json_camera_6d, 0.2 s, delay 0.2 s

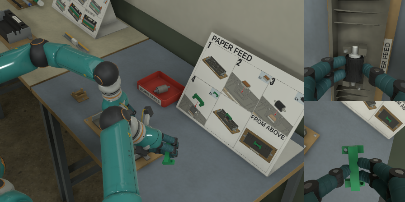R 43 137 1101, 55 39 74, 83 -12 -55, 8, tips 0 -13 144, 12 11 145, -12 12 146. L -101 82 1322, 13 69 72, -77 53 -37, 23, tips 0 20 145, 12 -20 146, -12 -20 146. Base. Camera 957, 1 -77 -63
{"right": {"position": [0.043, 0.137, 1.101], "rotation": [0.119, -0.914, 0.388, 0.827, -0.125, -0.548], "gripper": 0.008, "thumb": [0.000, -0.013, 0.144], "index": [0.012, 0.011, 0.145], "middle": [-0.012, 0.012, 0.146]}, "left": {"position": [-0.101, 0.082, 1.322], "rotation": [0.629, 0.502, -0.593, -0.767, 0.527, -0.366], "gripper": 0.023, "thumb": [0.000, 0.020, 0.145], "index": [0.012, -0.020, 0.146], "middle": [-0.012, -0.020, 0.146]}, "base": [0.000, 0.000, 0.000]}

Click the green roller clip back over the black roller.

{"right": {"position": [0.043, 0.137, 1.101], "rotation": [0.119, -0.914, 0.388, 0.827, -0.125, -0.548], "gripper": 0.000, "thumb": [0.000, 0.013, 0.131], "index": [0.012, -0.013, 0.131], "middle": [-0.012, -0.012, 0.134]}, "left": {"position": [-0.101, 0.082, 1.322], "rotation": [0.629, 0.503, -0.593, -0.767, 0.527, -0.367], "gripper": 0.031, "thumb": [0.000, 0.023, 0.145], "index": [0.012, -0.024, 0.146], "middle": [-0.012, -0.024, 0.146]}, "base": [0.000, 0.000, 0.000]}
